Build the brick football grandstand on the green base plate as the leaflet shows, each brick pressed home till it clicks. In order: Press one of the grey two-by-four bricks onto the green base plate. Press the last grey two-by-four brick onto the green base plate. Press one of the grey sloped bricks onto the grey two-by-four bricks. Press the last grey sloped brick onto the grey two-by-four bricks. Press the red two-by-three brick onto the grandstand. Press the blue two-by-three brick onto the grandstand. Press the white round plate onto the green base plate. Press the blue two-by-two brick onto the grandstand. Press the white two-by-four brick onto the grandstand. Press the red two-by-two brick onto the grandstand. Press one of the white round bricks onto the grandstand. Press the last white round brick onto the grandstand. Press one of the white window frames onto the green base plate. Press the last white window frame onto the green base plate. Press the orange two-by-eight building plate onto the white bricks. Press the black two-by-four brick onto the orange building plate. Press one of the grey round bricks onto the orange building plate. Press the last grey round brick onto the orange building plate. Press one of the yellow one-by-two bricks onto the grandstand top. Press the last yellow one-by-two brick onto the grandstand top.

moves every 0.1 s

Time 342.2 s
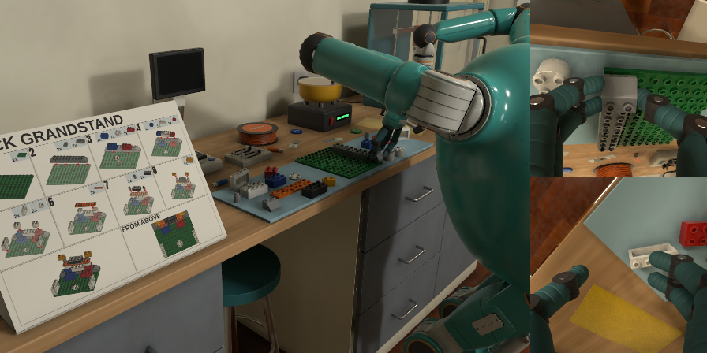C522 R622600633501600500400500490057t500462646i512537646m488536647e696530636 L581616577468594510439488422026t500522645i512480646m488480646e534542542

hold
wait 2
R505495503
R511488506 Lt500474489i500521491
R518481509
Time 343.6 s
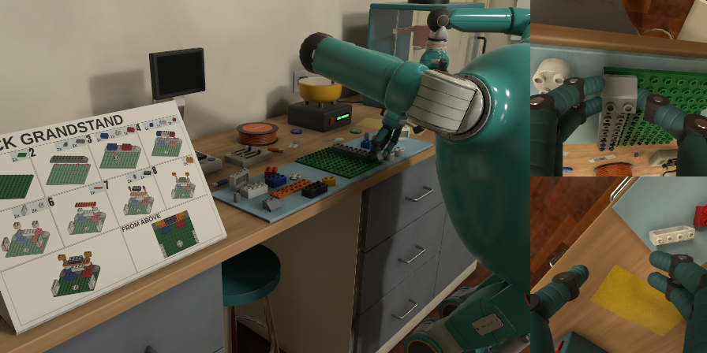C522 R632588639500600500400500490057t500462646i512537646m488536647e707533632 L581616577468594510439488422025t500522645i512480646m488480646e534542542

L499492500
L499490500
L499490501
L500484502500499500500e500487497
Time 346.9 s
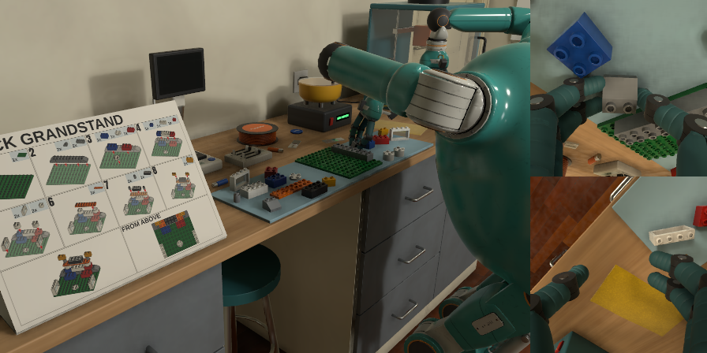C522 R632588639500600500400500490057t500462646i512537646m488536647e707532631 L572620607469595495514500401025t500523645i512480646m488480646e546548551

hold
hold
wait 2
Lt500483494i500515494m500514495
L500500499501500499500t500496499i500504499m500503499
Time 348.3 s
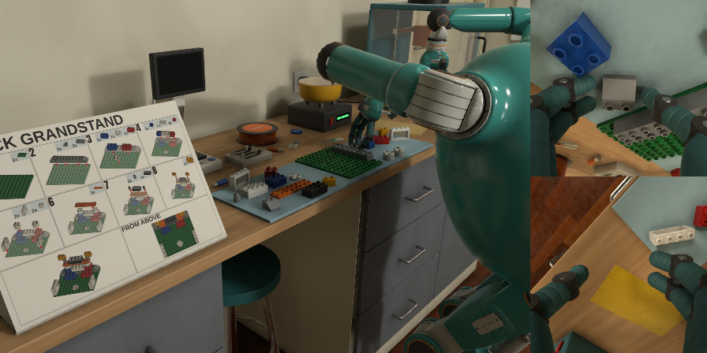C522 R632588639500600500400500490057t500462646i512537646m488536647e707532631 L572620607470595496514500401043t500531645i512471646m488471646e545548551

L500493500
L500485500
L500480500
L500479500
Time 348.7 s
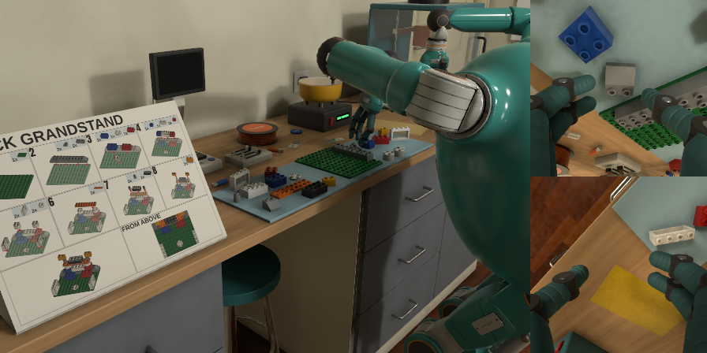C522 R632588639500600500400500490057t500462646i512537646m488536647e707532631 L572613607470595496514501401043t500531645i512470646m488470646e545545550

L500480500
L500482500
L500490499
L500496500
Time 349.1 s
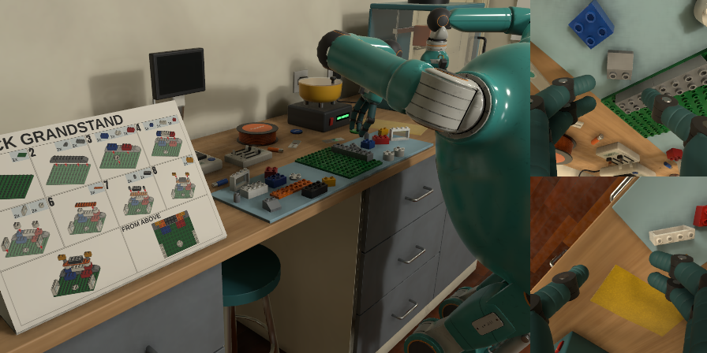C522 R632588639500600500400500490057t500462646i512537646m488536647e707532631 L572607607470595496514501401043t500531645i512470646m488470646e545541550

L500500500
hold
hold
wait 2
L498509499
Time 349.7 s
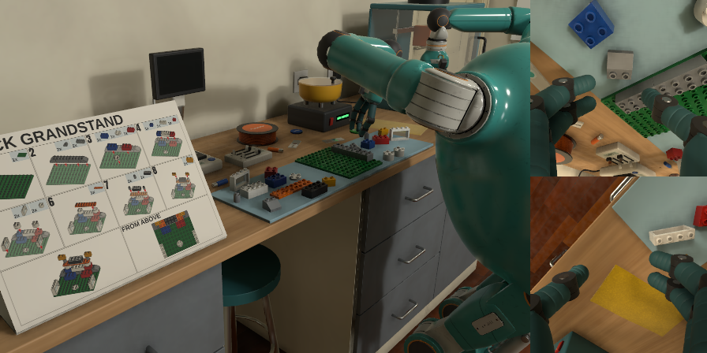C522 R632588639500600500400500490057t500462646i512537646m488536647e707532631 L572607607470595496514501401043t500531645i512470646m488470646e545541550

L496518498499500501500
L497524499
L500525500t500496500i500504500m500504500
L500519500t500495500
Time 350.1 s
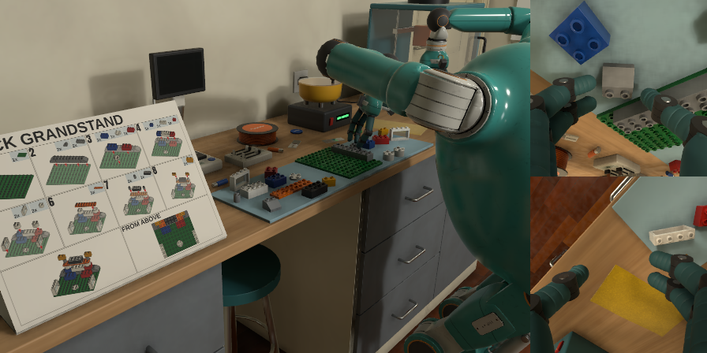C522 R632588639500600500400500490057t500462646i512537646m488536647e707532631 L571617606469595495514500401040t500529645i512472646m488472646e545546550

L500511500t500495500i500504500m500504500
L500505500t500495500i500504500m500504500
Lt500495500i500504500m500504500
Lt500495500i500504500m500504500
Lt500495500i500504500m500504500
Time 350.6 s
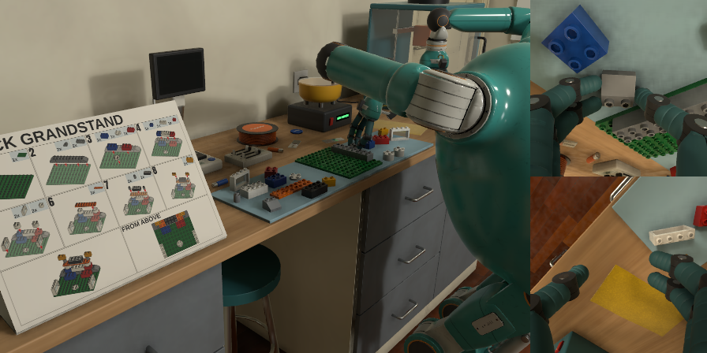C522 R632588639500600500400500490057t500462646i512537646m488536647e707532631 L571619606469595495514500401029t500523646i512476646m488476646e545548551

Lt500496499i500502500m500502500
Lt500488496i500508498m500508498
Lt500481492i500514495m500514495
Lt500480491i500516494m500516494
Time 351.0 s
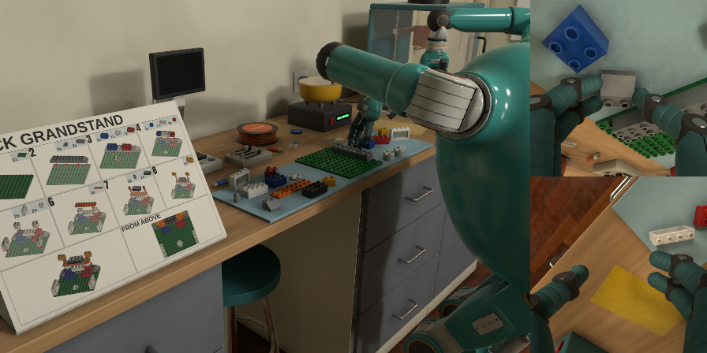C522 R632588639500600500400500490057t500462646i512537646m488536647e707532631 L571619606469595495514500401026t500520645i512477646m488477646e545548551

R499501500 L500499500t500478490i500518493m500518493
R491506501 L500492499500502500500t500477489i500519493m500519493
R481512502 L501483495500505500500
R470519503 L503477487500511500500i500519493m500519493
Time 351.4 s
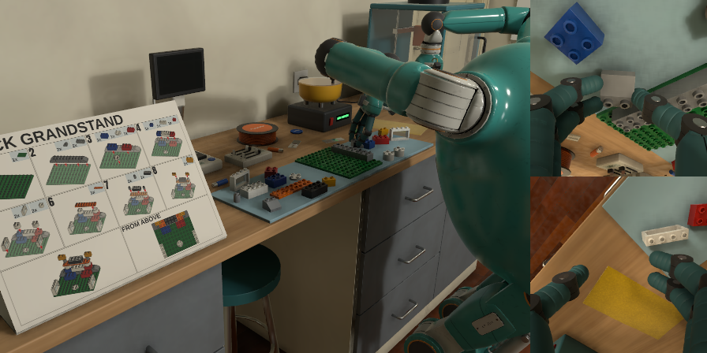C522 R627592639500600500400500490057t500462646i512537646m488536647e703531633 L571614605469595497509500400025t500520645i512477646m488477646e544545550

R465524504 L506475478500519500500t500477489
R469521503 L508478470500526500500i500520493
R478514502 L510483466500529500500
R489507501 L510490465499530500500
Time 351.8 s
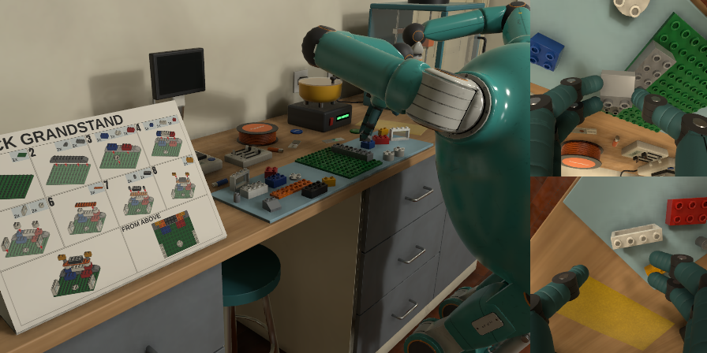C522 R615600640500600500400500490057t500462646i512537646m488536647e690529638 L575606592471595510470501405025t500520645i512477646m488477646e535538542

L510496466499530500500
L509503467499529500500
L508509471499526500500
L505513481499517500500
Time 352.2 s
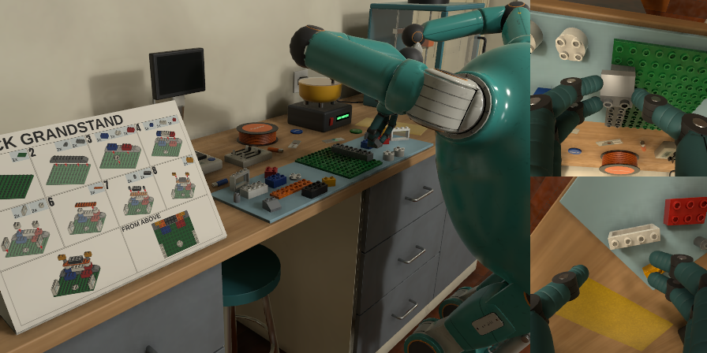C522 R615600640500600500400500490057t500462646i512537646m488536647e689529639 L579608579477595520435500424025t500520645i512477646m488477646e528537535

L502514490499509500500
L501509496
hold
hold
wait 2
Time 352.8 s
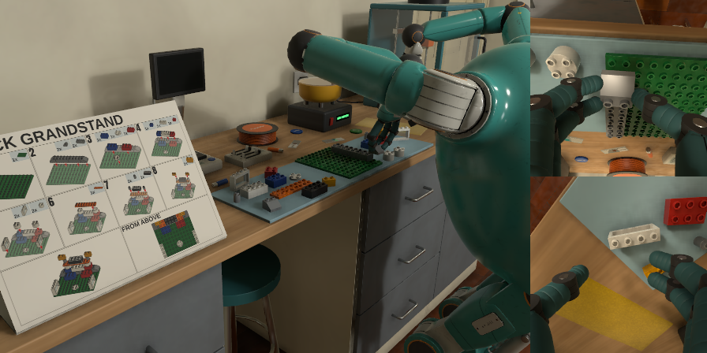C522 R615600640500600500400500490057t500462646i512537646m488536647e689529639 L580611577478595521431500428025t500520645i512477646m488477646e526539534

L500503499503502498500
L500506498505503496500
L500510498503502497500
L500513500501501499500
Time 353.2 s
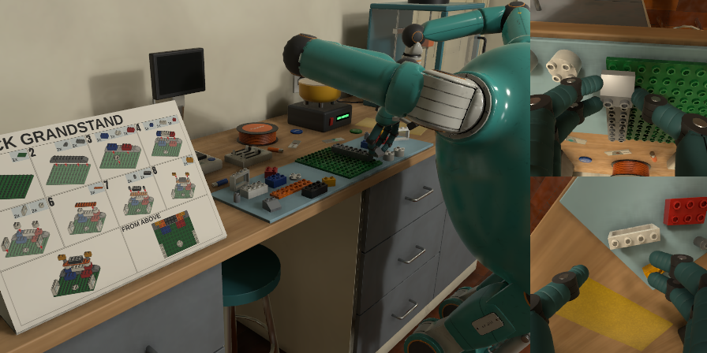C522 R615600640500600500400500490057t500462646i512537646m488536647e689529639 L580613577482595526429506430025t500520645i512477646m488477646e524542532

L500512503
L499507504
L500504502
L500502501
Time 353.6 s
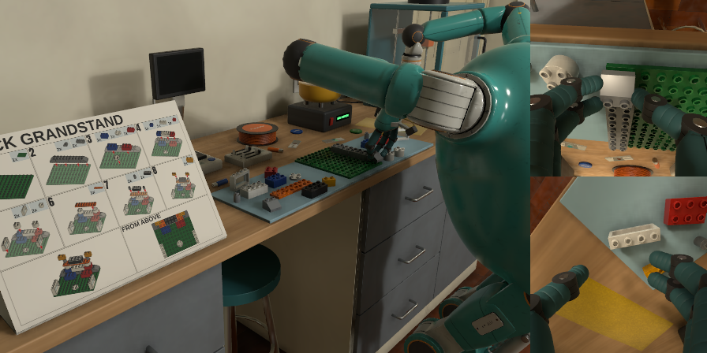C522 R615600640500600500400500490057t500462646i512537646m488536647e689529639 L580616578482595526429506430025t500520644i512477646m488477646e524544533

L499502500
L498501499
L497501498
L497501497
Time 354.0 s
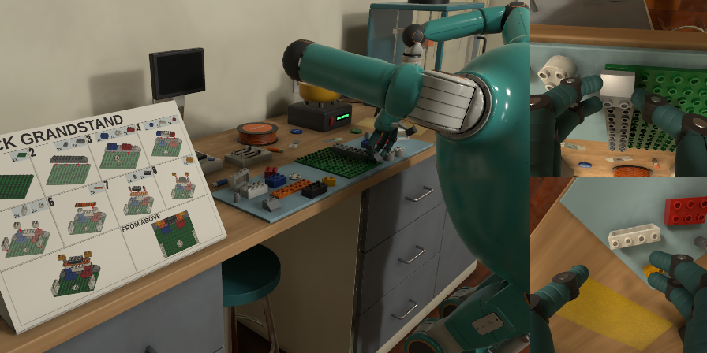C522 R615600640500600500400500490057t500462646i512537646m488536647e689529639 L579617578482595526429506430025t500520644i512477646m488477646e524544532

L499501499
L501502501
L501504502
L501506501
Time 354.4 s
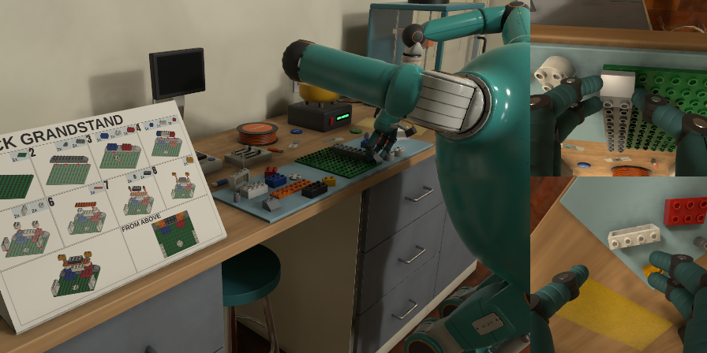C522 R615600640500600500400500490057t500462646i512537646m488536647e689529639 L579617577482595526429506430025t500520644i512477646m488477646e524545532

L501509501
L501512501e502504503
L501510501
hold
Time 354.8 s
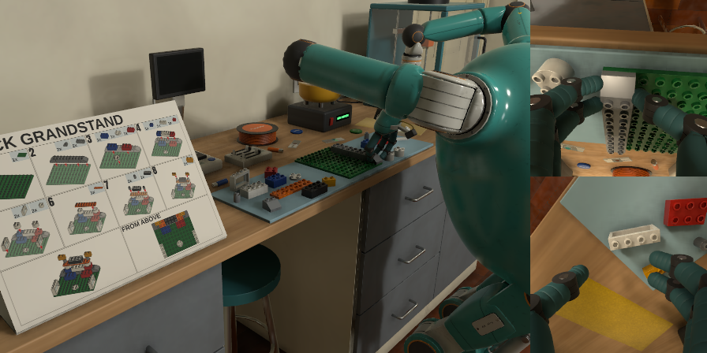C522 R615600640500600500400500490057t500462646i512537646m488536647e689529639 L579618577481595526429506430025t500520644i512478646m488478646e524544533

hold
L501504501t500488496i500510497m500510497
L502500501t500500501i500501500m500500501
L502500501t500501500i500499500m500498500
Lt500502500i500497500m500497500
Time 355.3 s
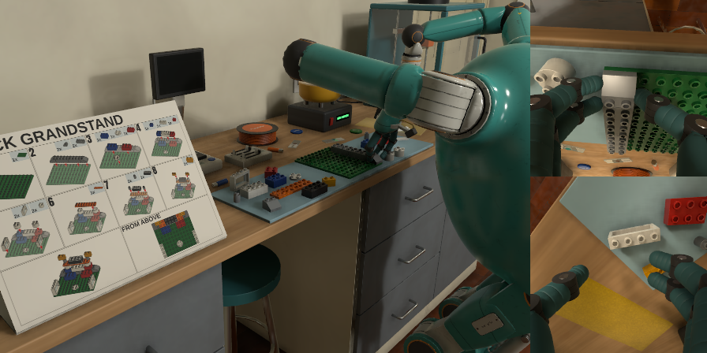C522 R615600640500600500400500490057t500462646i512537646m488536647e689529639 L579618578482595526429505430029t500523645i512477646m488477646e524544533

Lt500502499i500496500m500496500
Lt500506500i500493500m500494500
L500500500t500508500m500494500
Lt500509501i500495500
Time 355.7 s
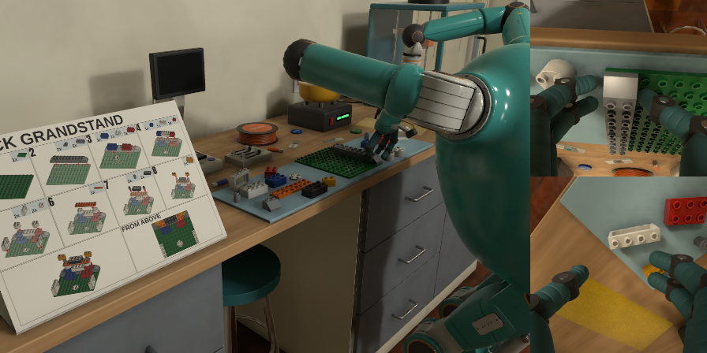C522 R615600640500600500400500490057t500462646i512537646m488536647e689529639 L580618578482595526429506430040t500528644i512471646m488472646e524544533

L500498500t500505501
L498491498500495500500t500502501m500498501
L495483495500488500500i500499501
L491480491500478500500
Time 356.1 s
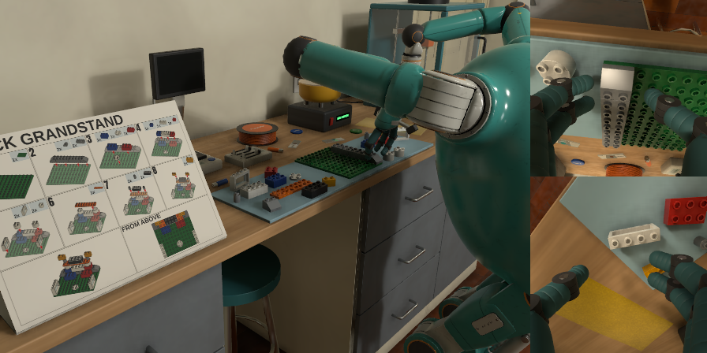C522 R615600640500600500400500490057t500462646i512537646m488536647e689529639 L579614577480595524435506424048t500533645i512469646m488468647e524542532

L488481488500470500500t500497500i500503500m500503500
L486485487500465500500t500495499m500505499
L485488487500464499500t500497500m500503500
L485490487499464499500t500494499i500505499m500505499
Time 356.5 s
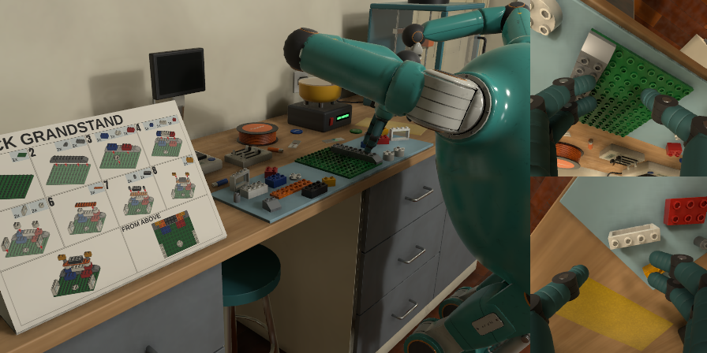C522 R615600640500600500400500490057t500462646i512537646m488536647e689529639 L573607571471595512478506403041t500530645i512471646m488472646e524538531

L485491486499464500500t500500501i500501500m500499500e497493495
L485492486499464500500m500499500e497493494
Re499499500 L485493487500464500500i500498501e495493490
L485495486500464499500t500501500e494496489
